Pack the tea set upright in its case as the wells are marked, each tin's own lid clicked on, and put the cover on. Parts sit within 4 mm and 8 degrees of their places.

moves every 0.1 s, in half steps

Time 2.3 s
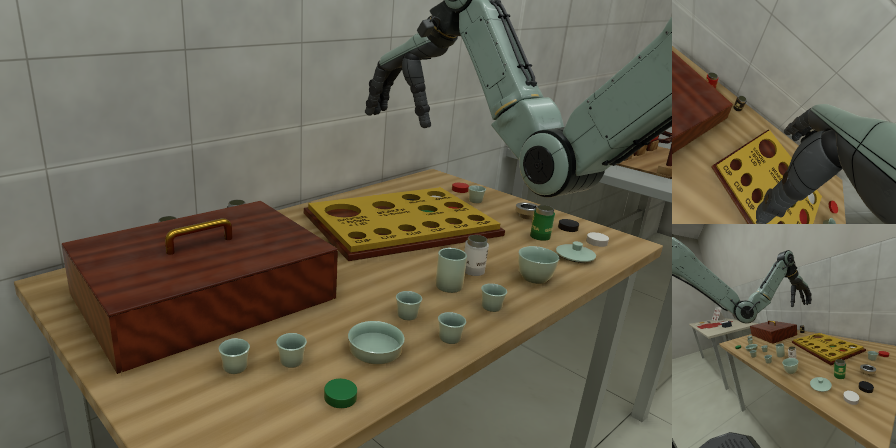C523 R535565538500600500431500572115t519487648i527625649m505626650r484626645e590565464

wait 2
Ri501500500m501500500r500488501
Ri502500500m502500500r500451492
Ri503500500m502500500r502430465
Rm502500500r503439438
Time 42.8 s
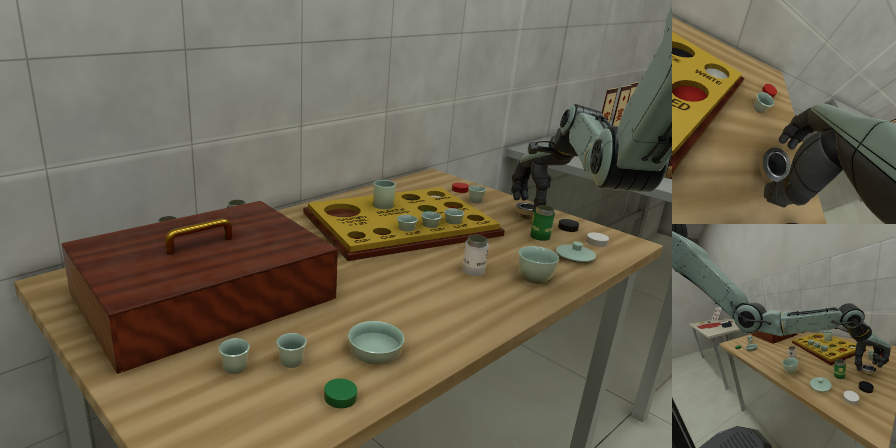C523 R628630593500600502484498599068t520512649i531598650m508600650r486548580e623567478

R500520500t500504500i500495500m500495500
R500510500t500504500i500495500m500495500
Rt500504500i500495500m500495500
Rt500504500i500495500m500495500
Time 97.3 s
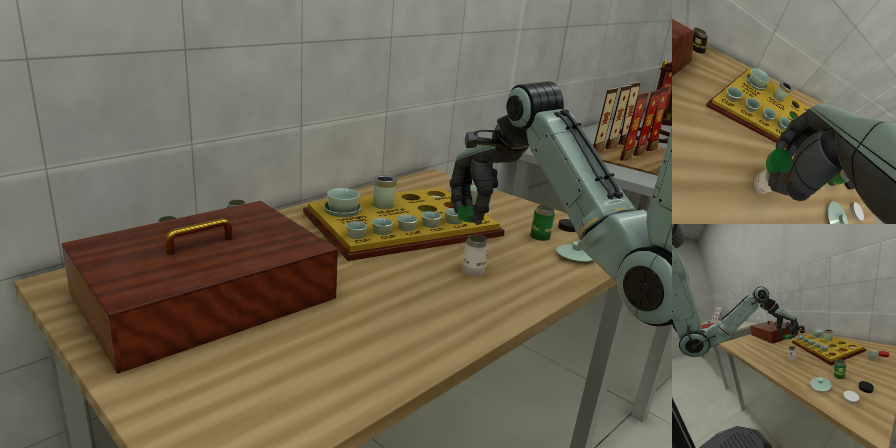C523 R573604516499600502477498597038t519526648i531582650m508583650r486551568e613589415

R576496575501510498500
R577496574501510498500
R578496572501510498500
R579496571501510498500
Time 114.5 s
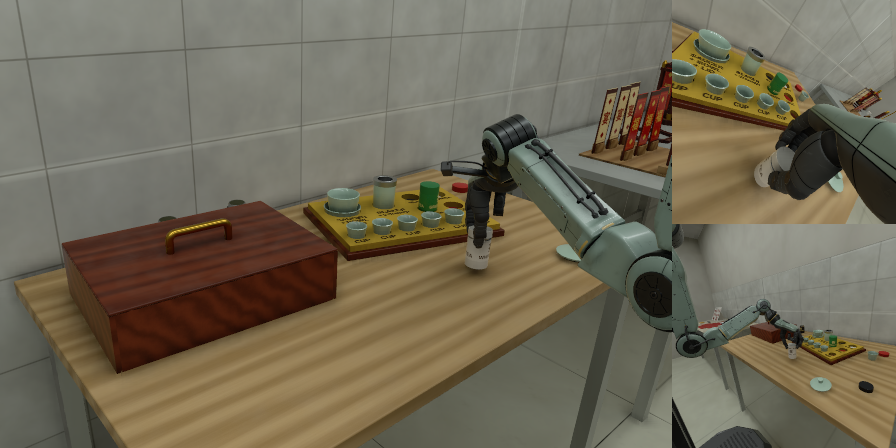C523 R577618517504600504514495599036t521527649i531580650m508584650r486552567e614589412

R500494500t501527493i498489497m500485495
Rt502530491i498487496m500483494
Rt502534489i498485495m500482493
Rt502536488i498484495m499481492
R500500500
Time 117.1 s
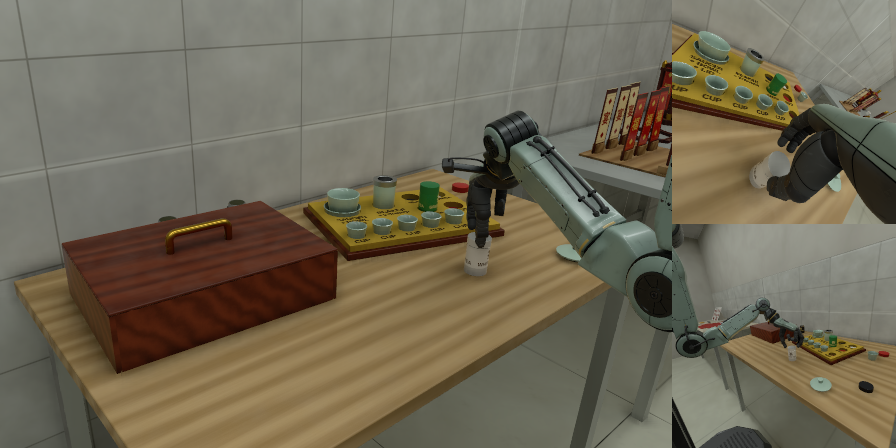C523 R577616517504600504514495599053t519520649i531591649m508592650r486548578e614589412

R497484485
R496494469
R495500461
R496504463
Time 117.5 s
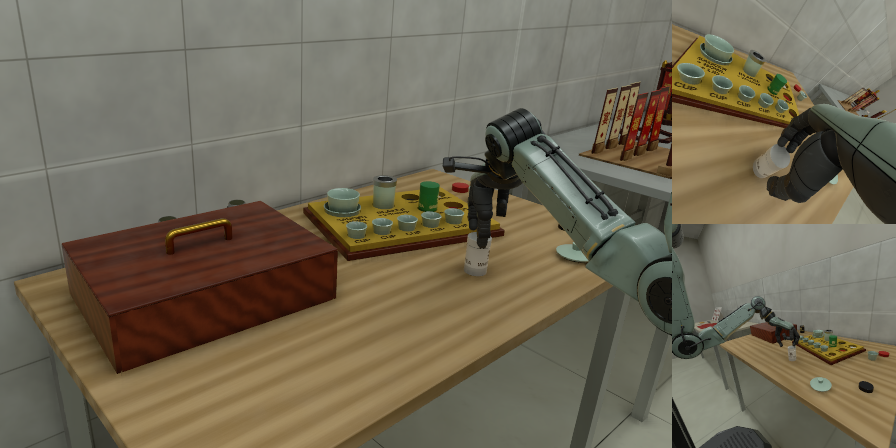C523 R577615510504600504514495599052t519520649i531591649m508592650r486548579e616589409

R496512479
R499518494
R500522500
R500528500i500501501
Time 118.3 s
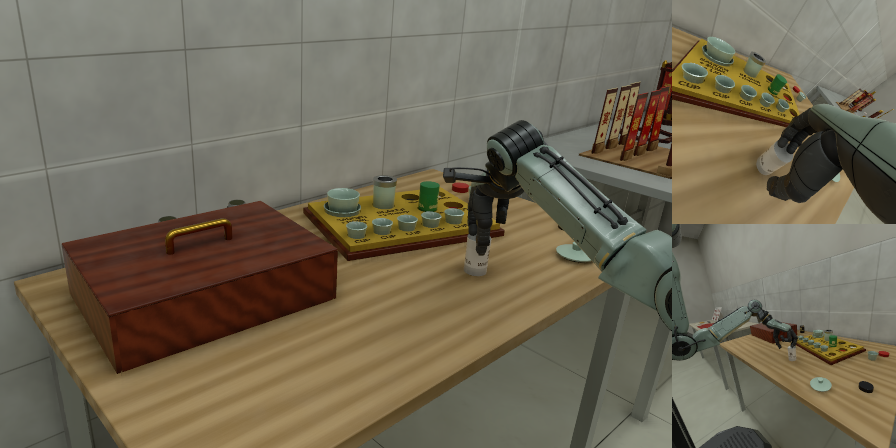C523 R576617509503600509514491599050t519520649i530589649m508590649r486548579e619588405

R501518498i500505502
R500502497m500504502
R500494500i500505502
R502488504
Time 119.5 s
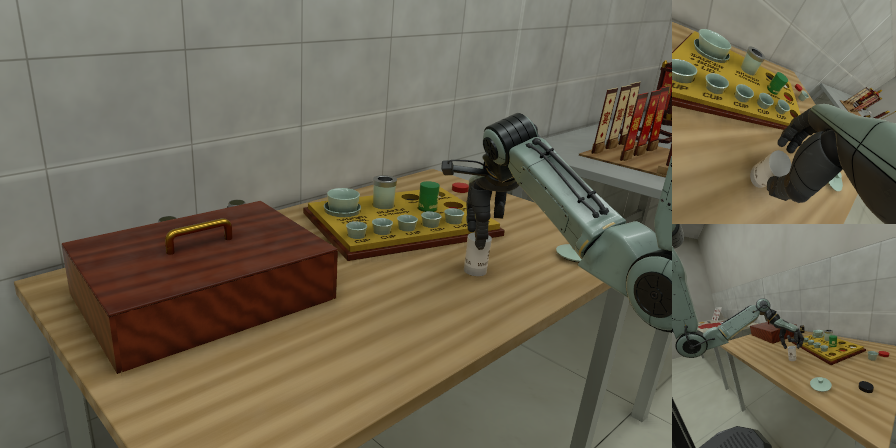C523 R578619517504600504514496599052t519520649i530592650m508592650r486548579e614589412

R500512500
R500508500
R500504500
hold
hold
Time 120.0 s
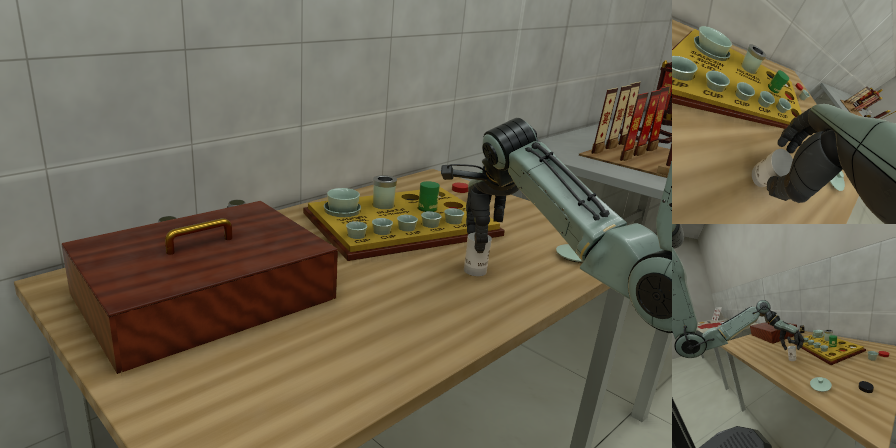C523 R578620517504600504514496599052t519520649i530592650m508592650r486548579e614589412

Rt500501500i500497500m500498500
Rt500505500i500494500m500495500
Ri500494500m500495500
Rt500504500i500494500m500495500
Rt500504500i500493500m500495500
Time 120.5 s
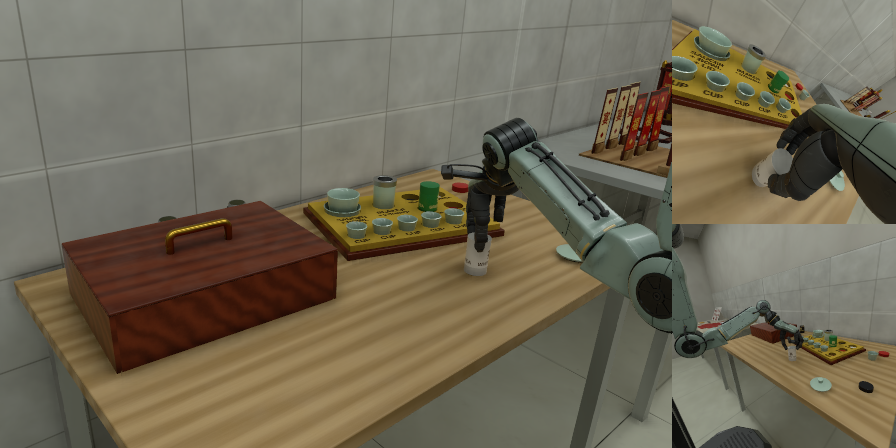C523 R578620517504600504514496599043t519524649i530585650m508587650r486548579e614589412

Rt500499500i500494500m500498500
Rt500506499i500496499m500497499
Rt502520496i499491497m500492497r500500497
Rt503534491i498486496m500486495r500500496
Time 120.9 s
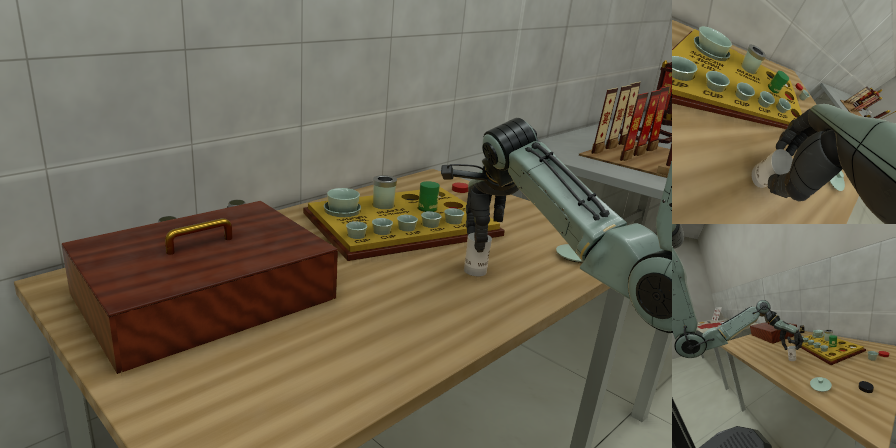C523 R578620517504600504514496599040t519524649i531582650m508584650r486548579e614589412

Rt504537489i498483495m500484494
R500498500t503537489i498481495m499482494r500500497
R500492500i498481494r500500497
R500484500r500500497
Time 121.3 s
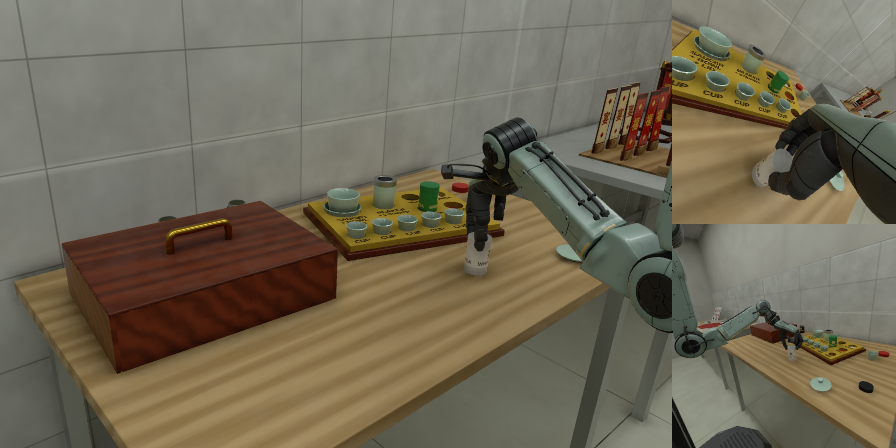C523 R578620517504600504514496599037t519526649i531581650m507584650r486549574e614589412

R500484500t504537488r500501497
R500488500r500501497
R500492500
Rr500501497
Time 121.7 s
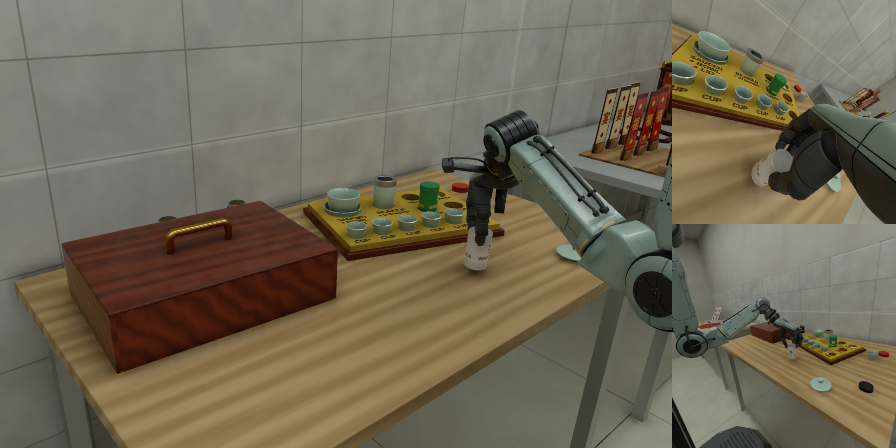C523 R578617517504600504514496599037t520526649i532581650m507584650r486549571e614589413

hold
hold
R498480506r500502498
R499460517
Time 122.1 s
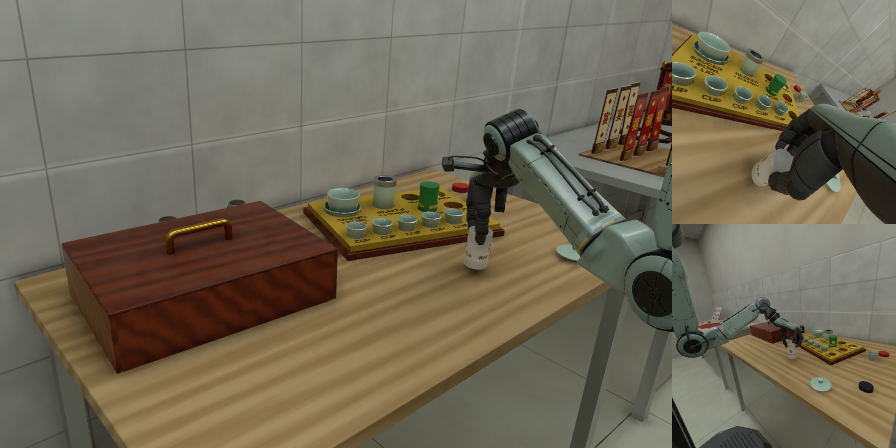C523 R577615517504600504514495599037t520526649i532581650m507584650r486551568e613589413

R496448543
R495444567
R493448586
R494458595
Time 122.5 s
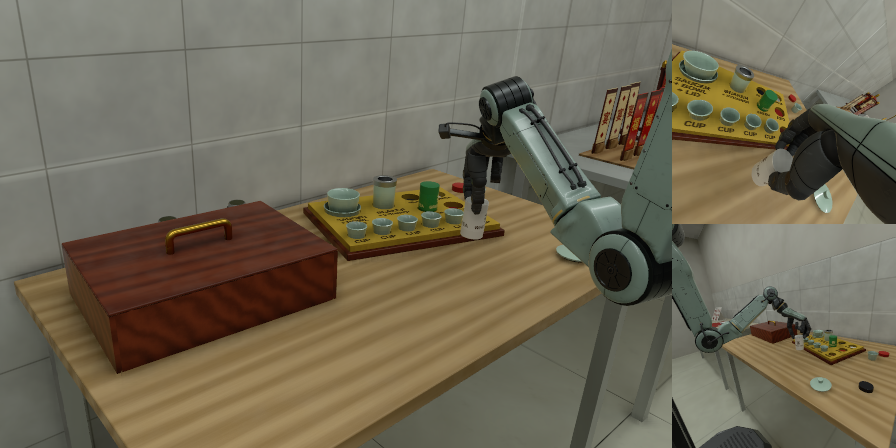C523 R576604531504600504514496599037t520526649i532581650m507584650r486552567e606588429

R493464596
R494470597501500498500
R493474599
R492476601501500498500
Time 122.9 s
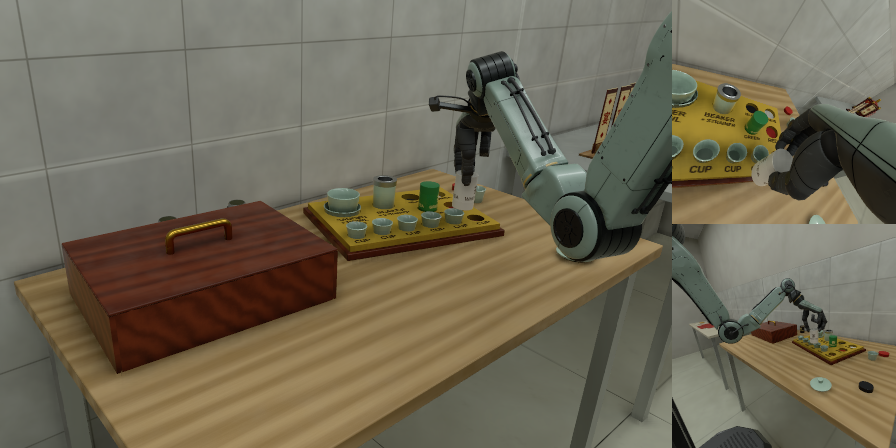C523 R575597553505600503514496599037t520526649i532581650m507584650r486552567e599582450

R492478601
R493480599
R493482599501500498500
R493484602
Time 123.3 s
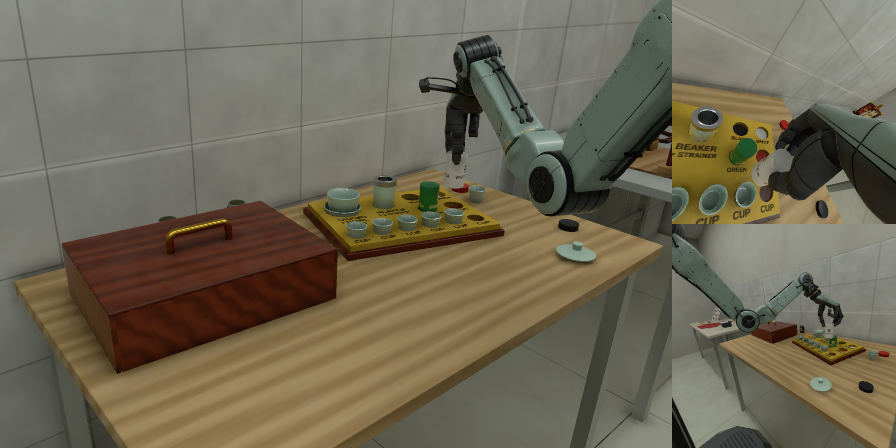C523 R574593575506600502514497599037t520526649i532581650m507584650r486552567e595572469

R492492601
R493500596
R493512586
R493524576503500500500
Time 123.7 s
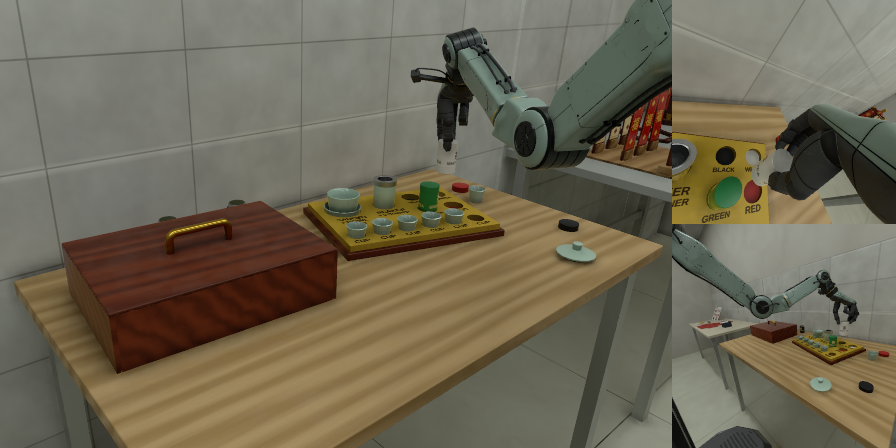C523 R572593596506600502514497599037t520526649i532581650m507584650r486552567e592559485

R493536566
R495552552
R495566539
R497564523
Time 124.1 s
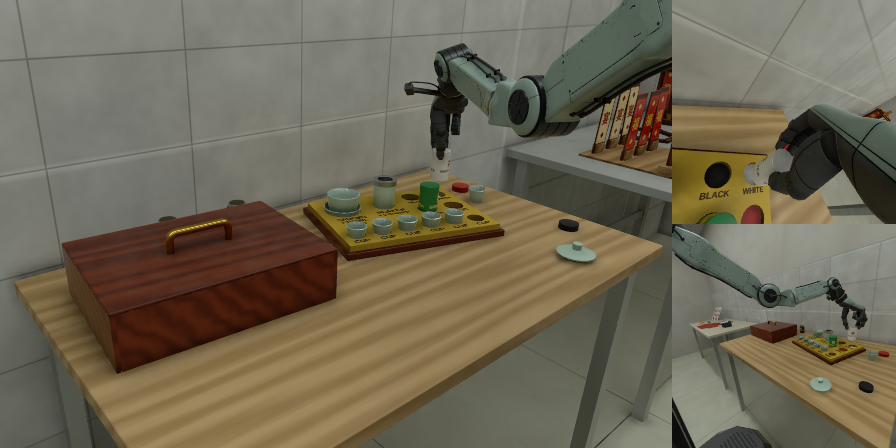C523 R571603609507600502514497599037t520526649i532581650m507584650r486552567e591549494

R498552509
R497532500
R498512499
hold
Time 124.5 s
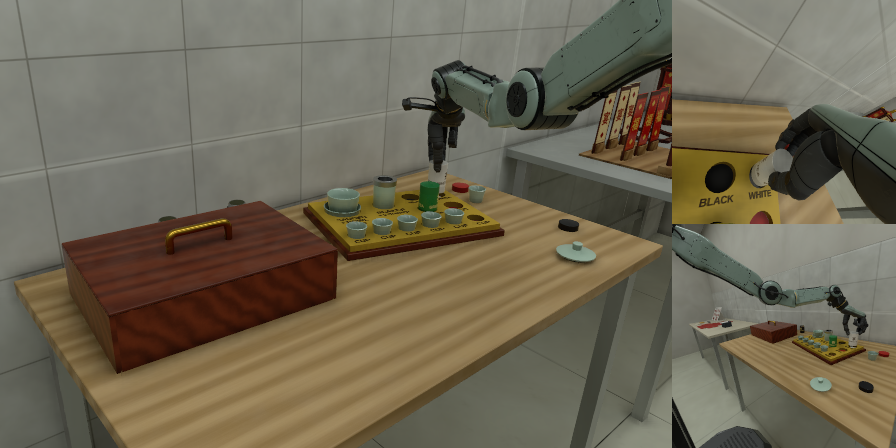C523 R571610610506600503514496599037t520526649i532581650m507584650r486552567e590547495

hold
hold
R501504498501500498500
R501510498
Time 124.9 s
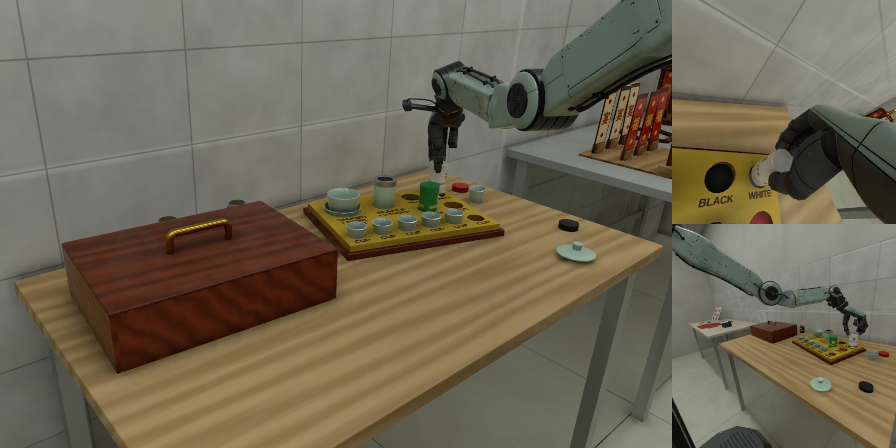C523 R571611610507600503514496599037t520526649i532581650m507584650r486552567e590548495

R498520499
R498526499
R500524500
R500516500
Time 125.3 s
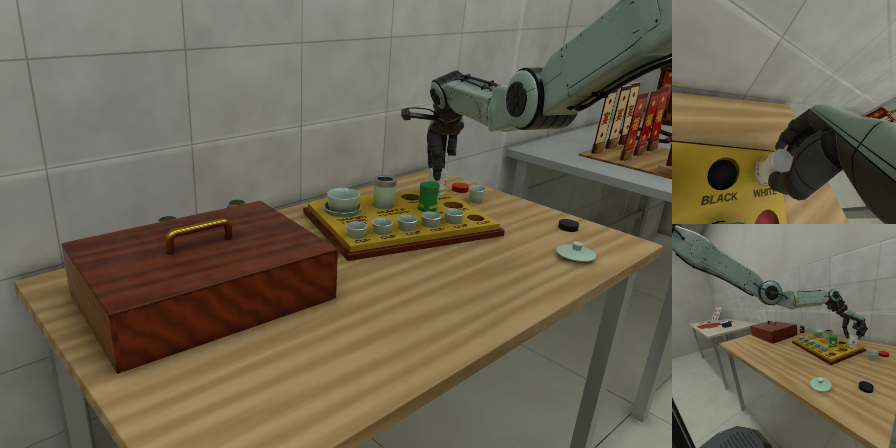C523 R571616610507600503514496599037t520526649i532581650m507584650r486552567e590547495

hold
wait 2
Rt502528492i497486496m501486495
R501504498t501510498i499495499m500495499
Rt500499500i501500500m499500500
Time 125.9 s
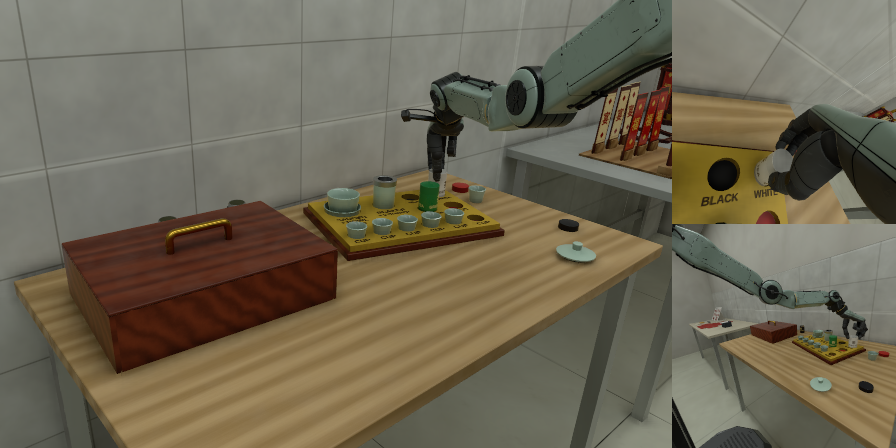C523 R571616610507600504514495599038t520526649i531581650m508584650r486552567e590547496

Ri501500500m499501500
Ri500501500
Rt500500499m500501500
Rt500498500i499503500m500503500
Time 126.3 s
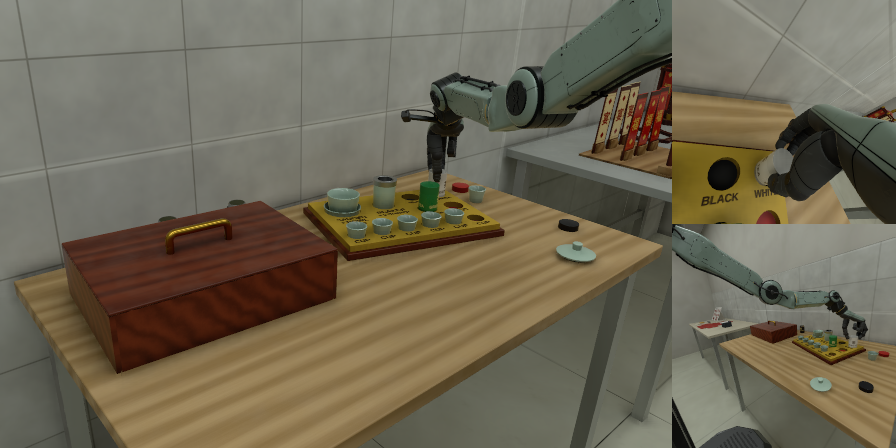C523 R571617610507600503514496599042t520524648i532583650m507586650r486552567e590547495

R500498500t500494500i499508500m501507500r500498504
R501480498i499511499m501508499r500498506
R507460501t500497500i499508500m501504500r500499506
R532454498i500502500m501500500r500499507
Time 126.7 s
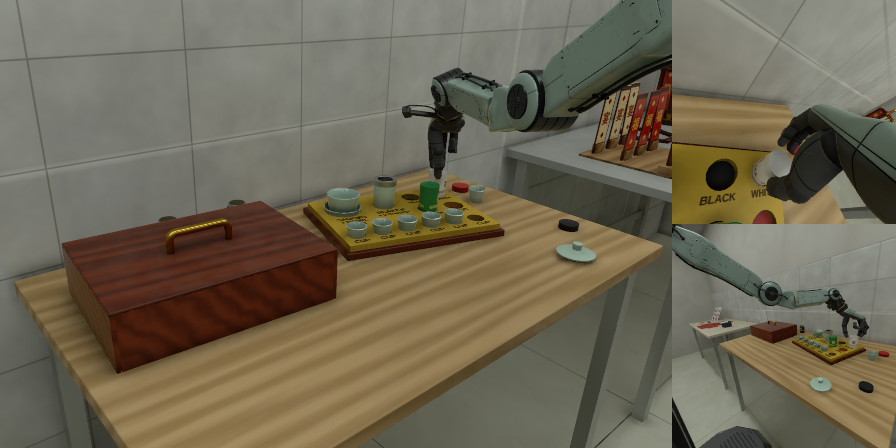C523 R572613610507600503514496599056t519519648i531593650m508594650r486550572e591548494

R561454497499500502500t500501500r500499506
R583466495499500504500m500499500r500498505
R593476495499500504500r500499503
R597486493498500503500
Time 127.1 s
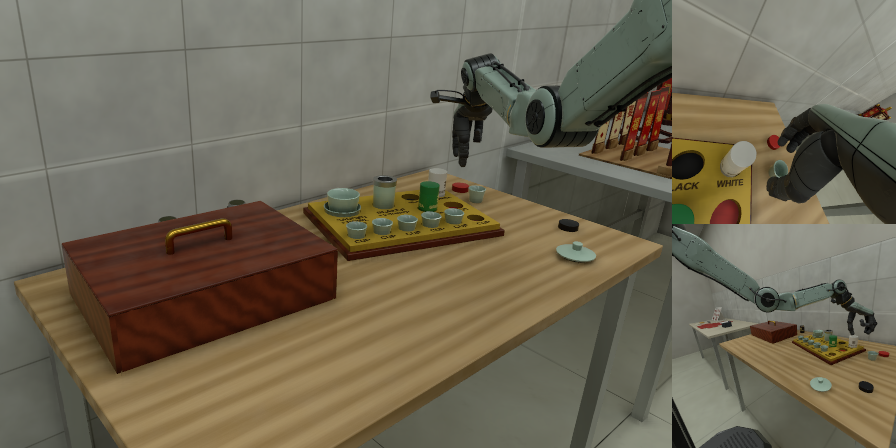C523 R588605609505600503514496599054t519520648i531592650m508592650r486548579e600554491

R596488495499500504500
R597492493499500504500
R599490494499500504500
R596492495
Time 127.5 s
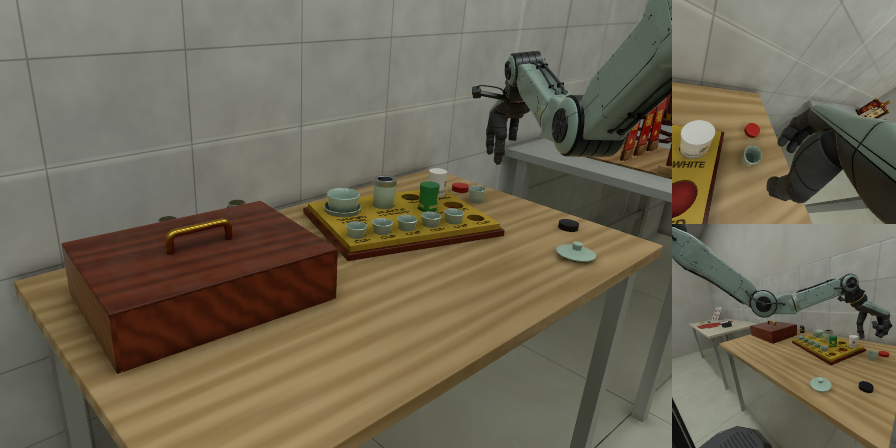C523 R610602607501600503514497599054t519520648i531592650m508592650r486548579e611557490

R589494494499500502500
R569494494
R547494496
R524498499500500500500
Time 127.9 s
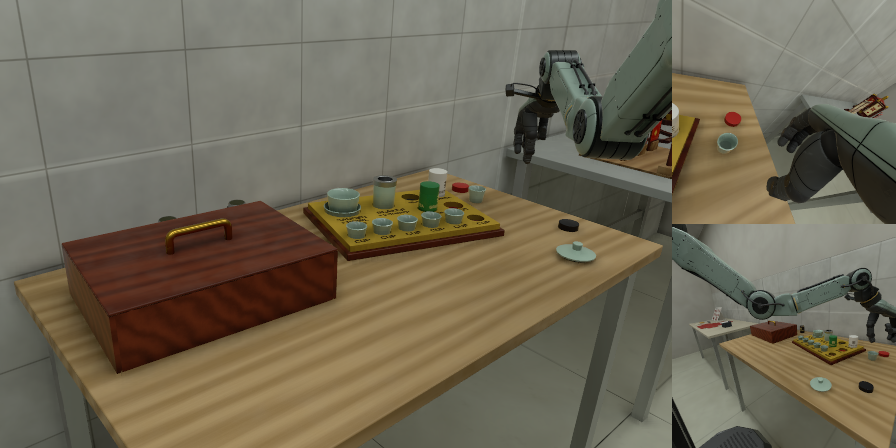C523 R625601606500600502514498599054t519520648i531592650m508592650r486548579e619557489

hold
hold
hold
B501500500
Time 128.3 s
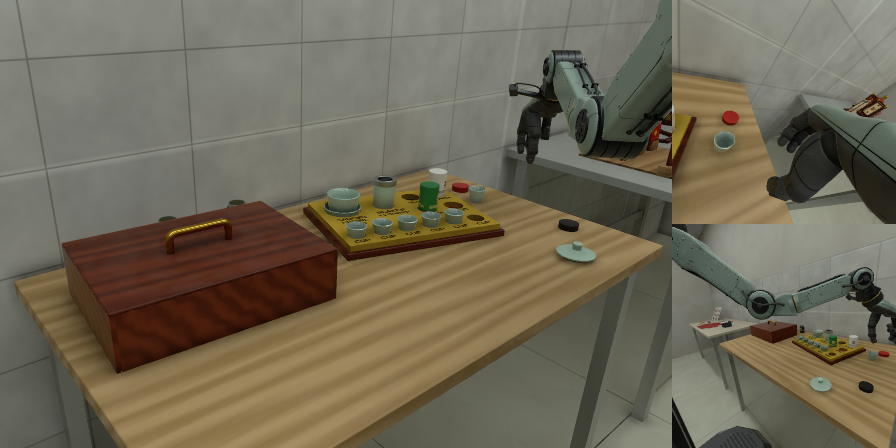C523 R626601606500600502514498599054t519520648i531592650m508592650r486548579e619557490

B507500500
B518500500
B530500500
B541500500
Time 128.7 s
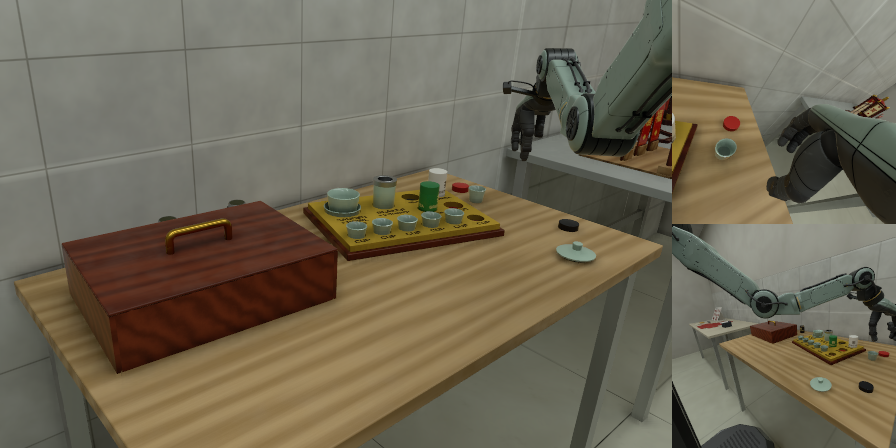C523 R622601611500600503514497599054t519520648i531592650m508592650r486548579e614557495

B549500500
B553500499
B553500499
B549500500
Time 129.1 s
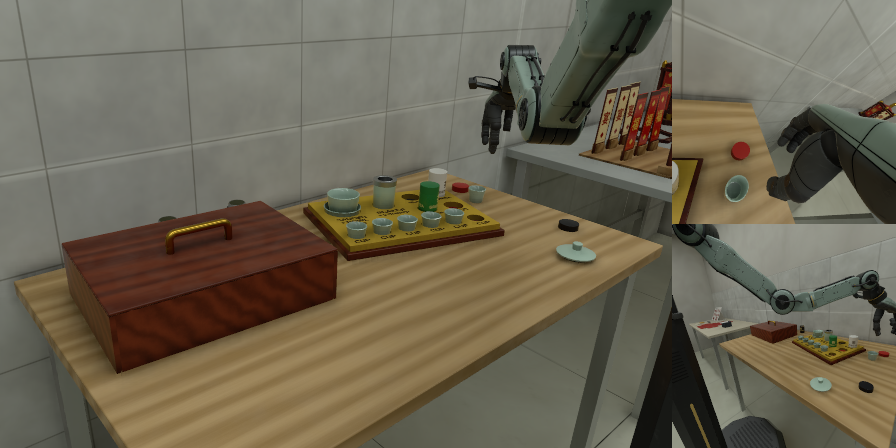C523 R606601628500600502514498599054t519520648i531592650m508592650r486548579e599557511

B543500500
B535500500
B524500500
B510500500
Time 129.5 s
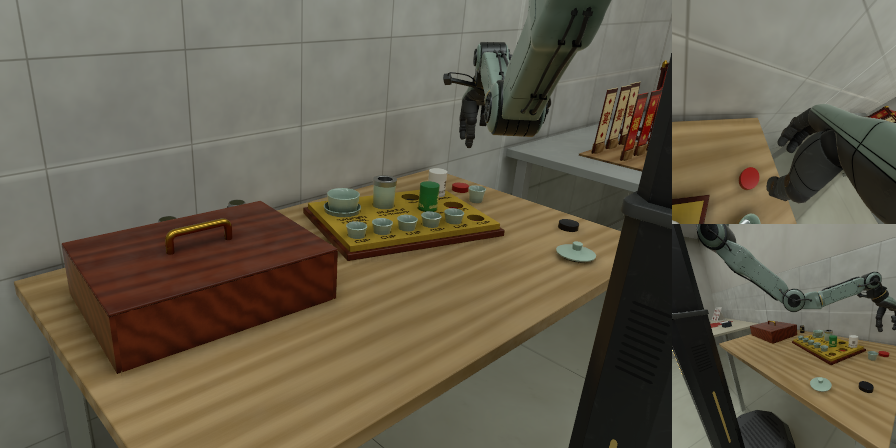C523 R595602640501600502514498599054t519520648i531592650m508592650r486548579e588557523

hold
hold
hold
hold
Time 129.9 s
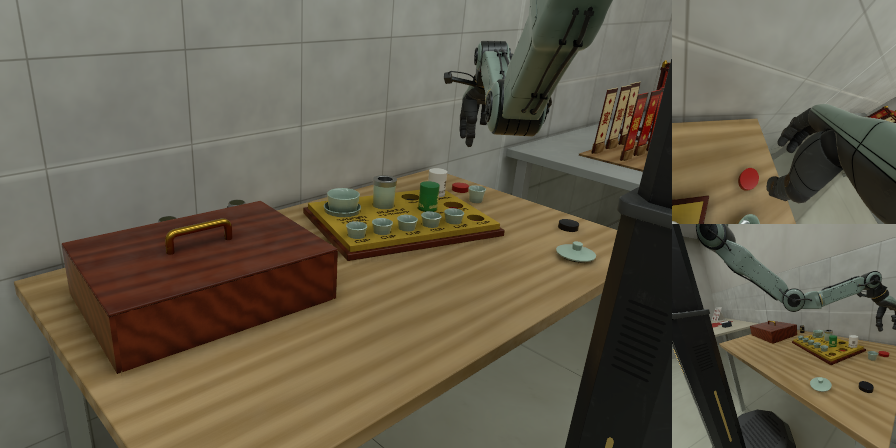C523 R596601639500600502514498599054t519520648i531592650m508592650r486548579e588557523

hold
hold
hold
R500518497
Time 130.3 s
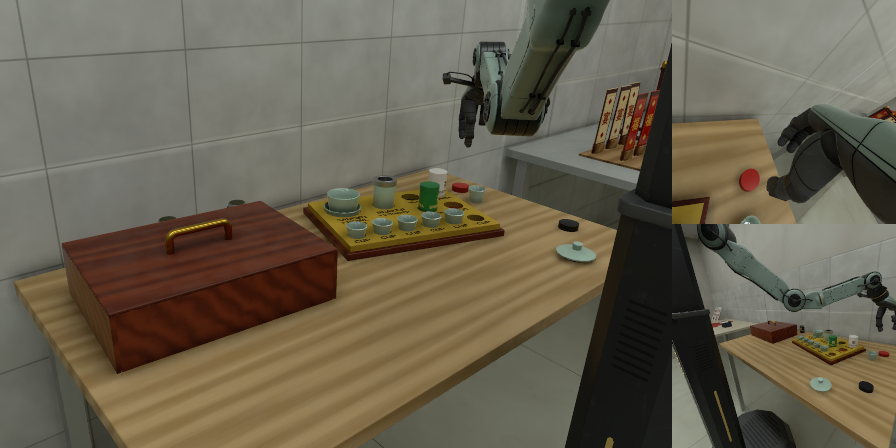C523 R595601639500600502514498599054t519520648i531592650m508592650r486548579e588557523

R498542499
R498566499
R500580500
R500586497
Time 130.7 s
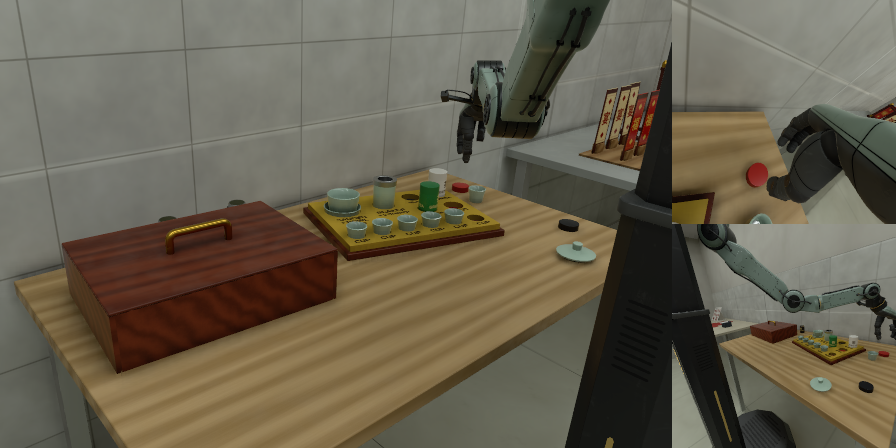C523 R595615639500600502514498599054t519520648i531592650m508592650r486548579e588558522

R498582499
R500566500
R500544500
R500520500
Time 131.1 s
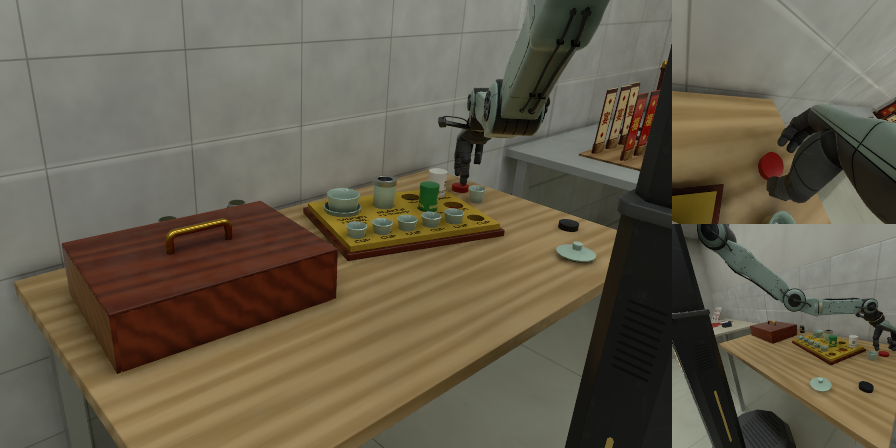C523 R595629639500600502514498599054t519520648i531592650m508592650r486548579e588557523

R500506500
hold
hold
hold
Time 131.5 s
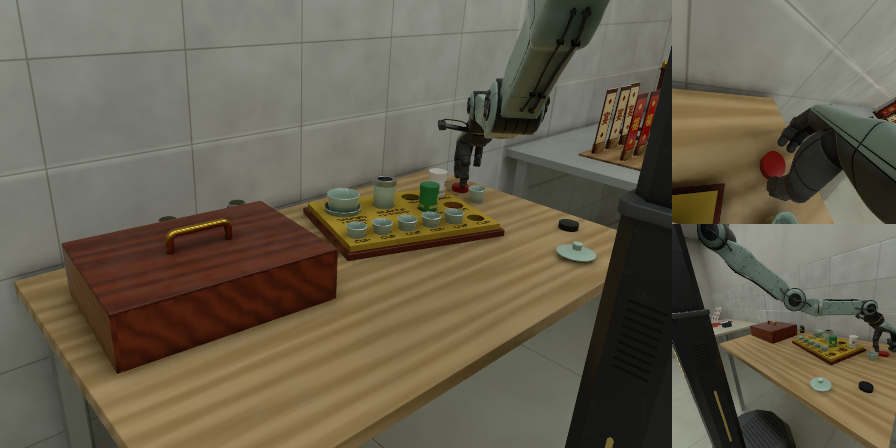C523 R595630639500600502514498599054t519520648i531592650m508592650r486548579e588557523

R497508500
R496516502
R497520500
R499518502
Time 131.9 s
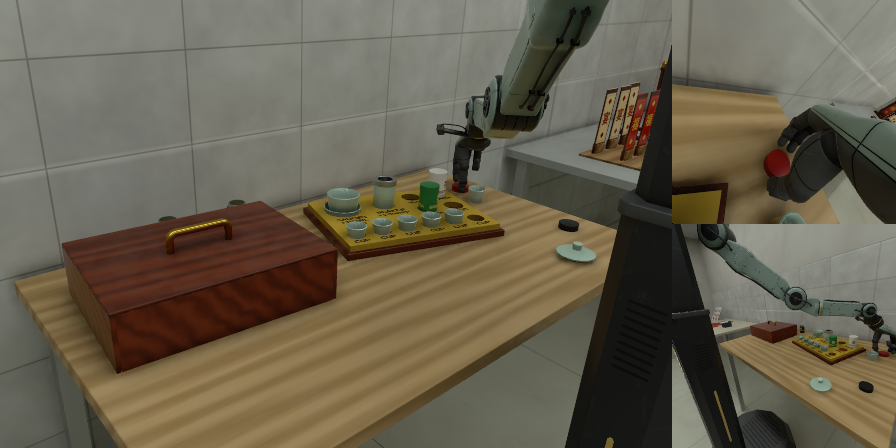C523 R594634639500600502514498599054t519520648i531592650m508592650r486548579e587555524

R500514500
R500508500
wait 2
Rt500501500i500498500m500498500
Rt500505500i500495500m500495500
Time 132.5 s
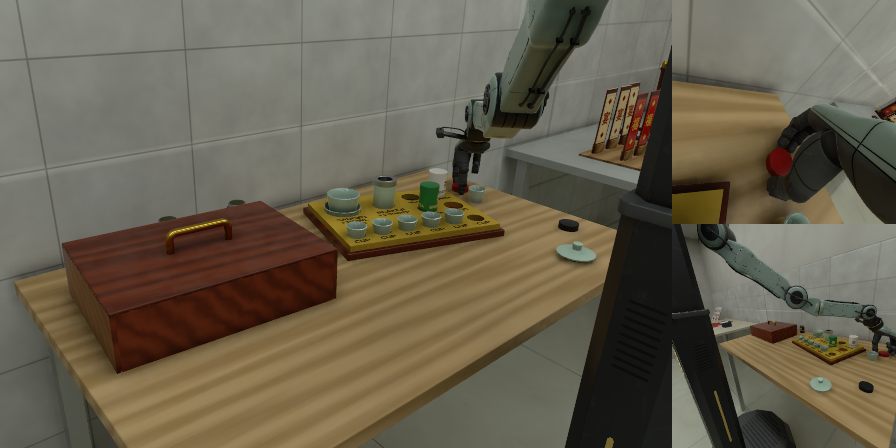C523 R594635640500600502514498599053t519520648i531592650m508592650r486548579e587554525

Rm500495500
Ri500495500m500495500
Rt500504500i500495500m500495500
Ri500495500m500495500
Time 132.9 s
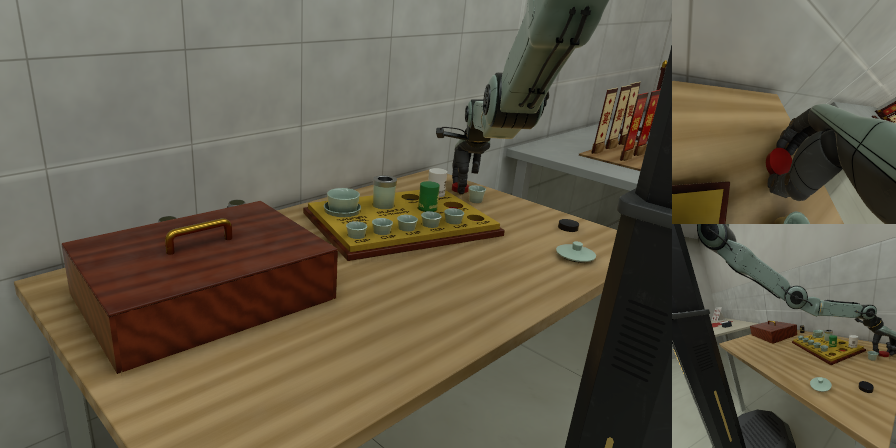C523 R594635640500600502514498599043t520524649i531586650m508586650r486548579e587554525

Rt500499500i500499500m500499500
R500502500t501513498i499495499m500495498r500500499
Rt502528493i498488497m499489496r500500496
Rt503538489i498483496m499484494
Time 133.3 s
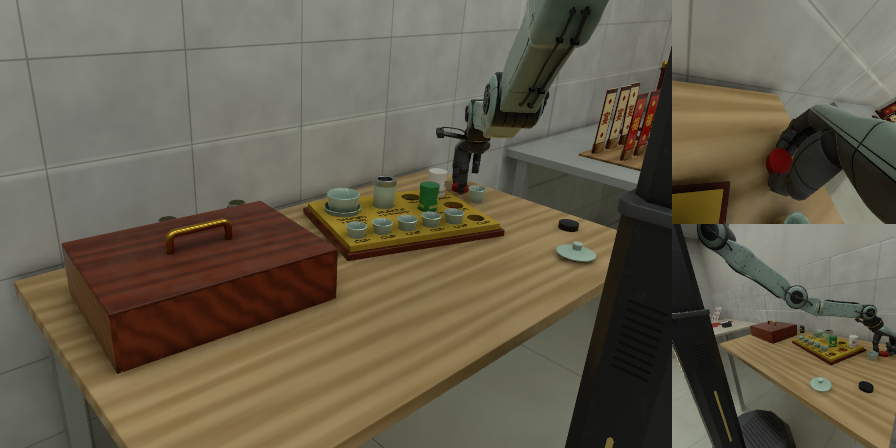C523 R594635639500600502514498599039t520526648i531584650m508585650r486548577e588554526

R500498500t503535489i498483495r500500496
R500478500t503536489i498481495m500482494r500500497
R498456499t503535489r500500497
R493436492r500501497
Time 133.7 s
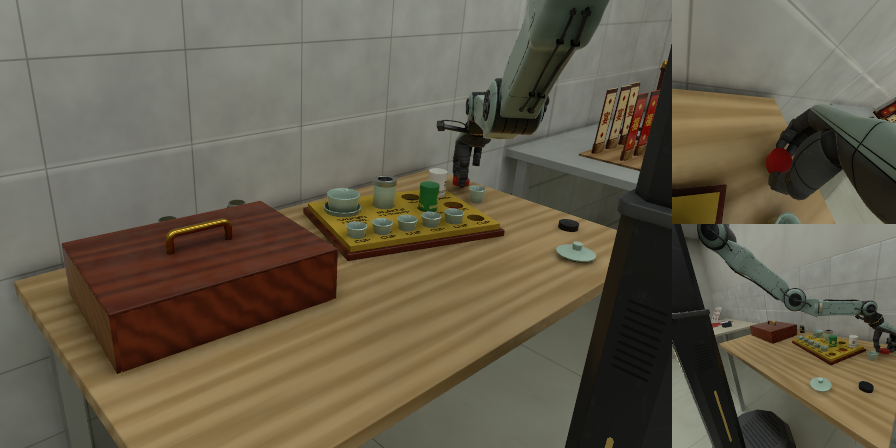C523 R594629639500600502514498599038t520527648i531584650m508584650r486549573e587557523

R488424486
R483424476500498500500r500501497
R473428466
R465434457r500501497
